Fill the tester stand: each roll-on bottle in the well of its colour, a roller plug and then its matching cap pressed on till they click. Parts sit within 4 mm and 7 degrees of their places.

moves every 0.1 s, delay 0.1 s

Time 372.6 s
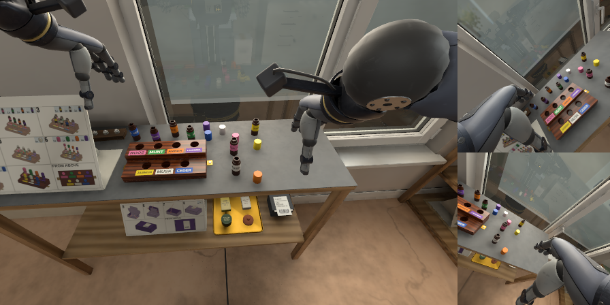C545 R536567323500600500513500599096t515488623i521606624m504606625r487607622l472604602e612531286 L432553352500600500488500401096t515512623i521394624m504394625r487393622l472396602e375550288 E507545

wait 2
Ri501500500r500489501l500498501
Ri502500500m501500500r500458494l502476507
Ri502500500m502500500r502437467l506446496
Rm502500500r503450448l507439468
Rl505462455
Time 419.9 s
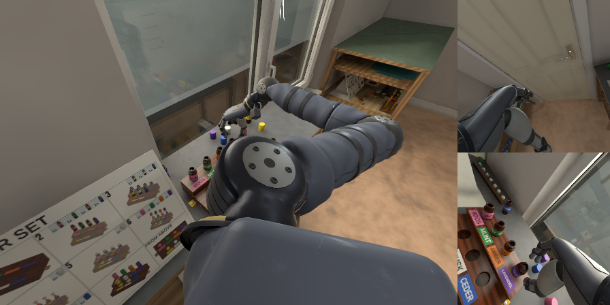C546 R505622398500600500405500531040t515519624i524575625m506575625r490542560l478540555e576570331 L387538175500600500598500478096t515512623i521394624m504394625r487393622l472396602e433542113 E423546

R517494547500517500500r500500504l500500503e490498516
R518499551500518500500r500500502l500500502e487500518
R518500551500519500500r500500502l500500502e485498520
R518500550501519500500
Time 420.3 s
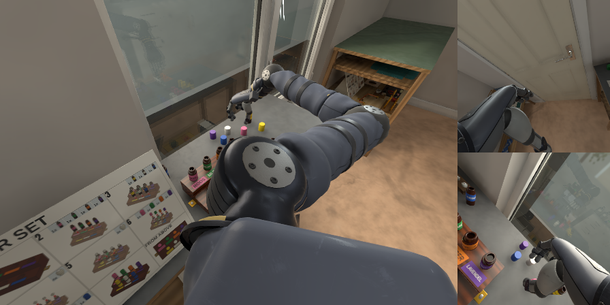C546 R511620416500600499415500552041t515519624i524575625m506575625r490541564l478540558e573569336 L387538175500600500598500478096t515512623i521394624m504394625r487393622l472396602e433542113 E423546

R517500550501519500500r500500501
R517500550501519499500r500499501
R518502550501519499500
R517506549501518499500
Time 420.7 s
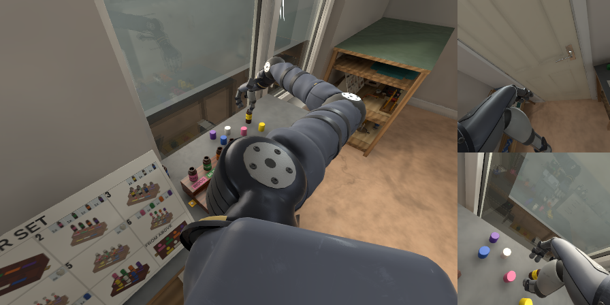C546 R520621440500600499435500576041t515519624i524575625m506575625r490540566l478539559e561566349 L387538175500600500598500478096t515512623i521394624m504394625r487393622l472396602e433542113 E423546

R515511545501517500500
R511517533500515500500
R508520520501512499500
R504516509
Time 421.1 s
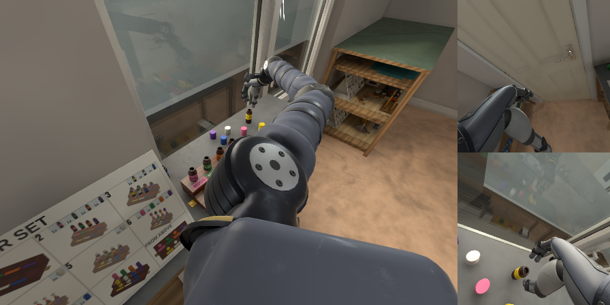C546 R524626454499600499452501588041t515519624i524575625m506575625r490540566l478539559e551567356 L387538175500600500598500478096t515512623i521394624m504394625r487393622l472396602e433542113 E423546

R502510503501502499500
hold
hold
hold
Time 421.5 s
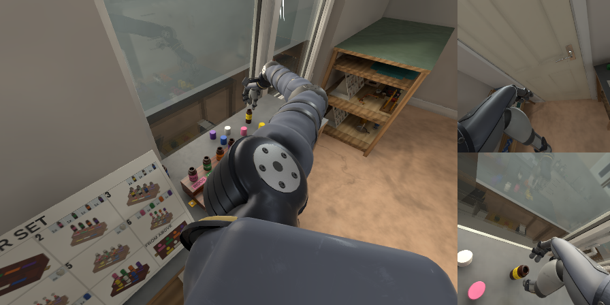C546 R525630456500600500455500589041t515519624i524575625m506575625r490540566l478539559e548568358 L387538175500600500598500478096t515512623i521394624m504394625r487393622l472396602e433542113 E423546

R500512500t500505500i500496500m500495500
R499523499
R499525500i500496500m500495500
R500522500t500504500i500496500m500495500
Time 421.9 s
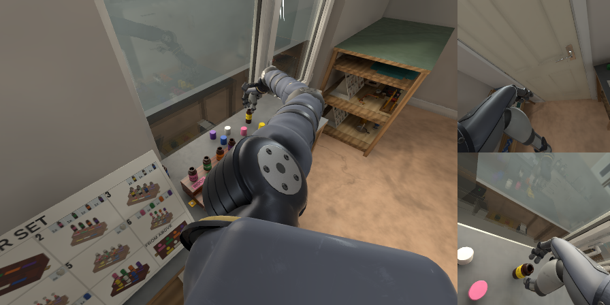C546 R525636456500600500455500589033t515523624i524571625m506571625r490540566l478539559e547570358 L387538175500600500598500478096t515512623i521394624m504394625r487393622l472396602e433542113 E423546

R500515500i500496500m500495500
R500509499t500504500i500496500m500495500
Rt500504500i500496500m500495500
R500501500t500499500i500496500m500501500
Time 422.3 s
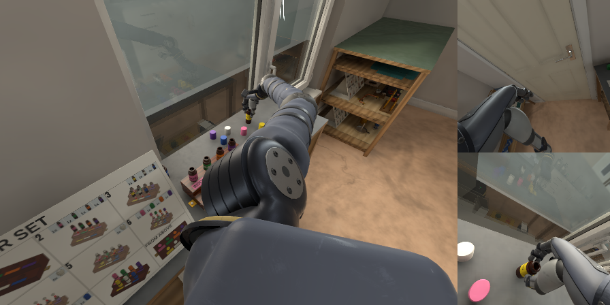C546 R525642456500600500455500589025t515526625i524567625m506566626r490540566l478539559e544574359 L387538175500600500598500478096t515512623i521394624m504394625r487393622l472396602e433542113 E423546

R500501500t500501499i499500500m500499499
Rt501509498i499498499m500495498r500500499l501500499
Rt502517496i499495498m500492497r500500497l501500497
Rt501515497
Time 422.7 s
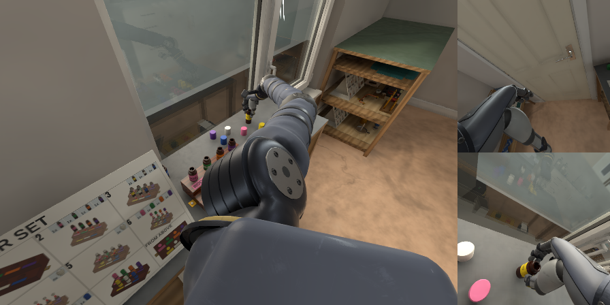C546 R525642456500600500455500589024t515527624i524566625m506565625r490540565l479539559e544574359 L387538175500600500598500478096t515512623i521394624m504394625r487393622l472396602e433542113 E423546

R500498500i499494499r500500497
R500488500500499500500r500500497l501500498
R498475499500496500500l501501498
R494463495500490500500r500500497l500500498
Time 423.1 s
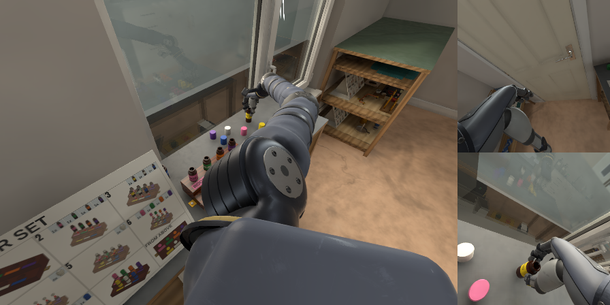C546 R525637455500600500453500588023t515527624i524566625m506565625r490540561l479540555e546571358 L387538175500600500598500478096t515512623i521394624m504394625r487393622l472396602e433542113 E423546

R489456490500485500500t501514496l500500498
R482456483500482500500t501516495i499493498m500491497r500501497l500500498
R474460478500481500500t501518495i499492498l500501498
R469468473499481500500t501519494i499491497m499490496
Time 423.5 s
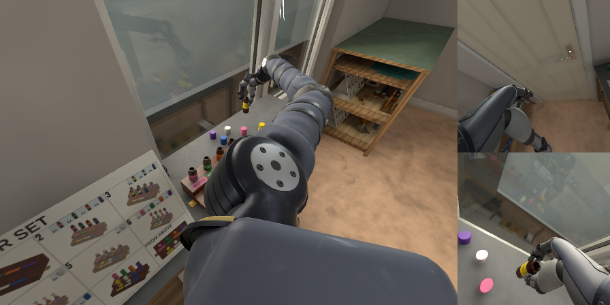C546 R517619449501600501432500574023t515528624i524566625m507565625r490541558l479540553e552566356 L387538175500600500598500478096t515512623i521394624m504394625r487393622l472396602e433542113 E423546

R465476469499481501500r500501499l500501499
R463484466499482501500l500501499
R462491465500482500500
R461496464500481500500r499501499
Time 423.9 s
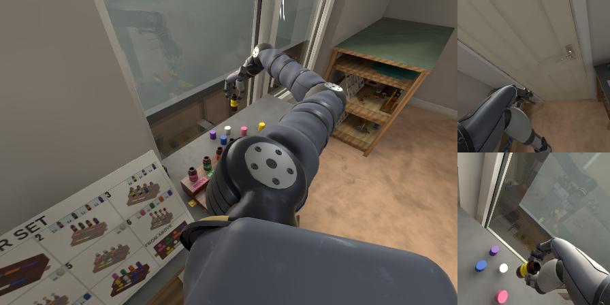C546 R502611435501600501415500552022t515528624i524565625m505565625r490542557l478542551e557565353 L387538175500600500598500478096t515512623i521394624m504394625r487393622l472396602e433542113 E423546

R461499464499481501500
R461500463499481501500
R462500462499481500500
R464500461499482500500e497503502
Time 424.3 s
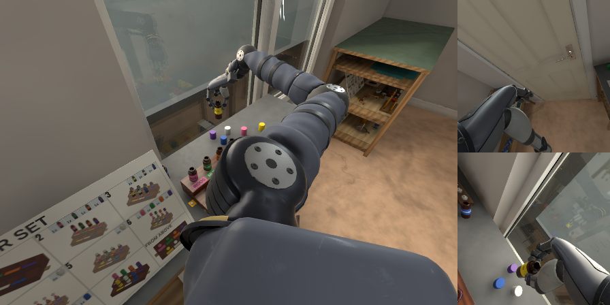C546 R485611419500600500403500526022t515528624i524566625m505565625r490542556l478542551e557565353 L387538175500600500598500478096t515512623i521394624m504394625r487393622l472396602e433542113 E423546

R466500460499482500500e496505502
R469500458500481501500
R473500455500481501500
R481500452499482500500
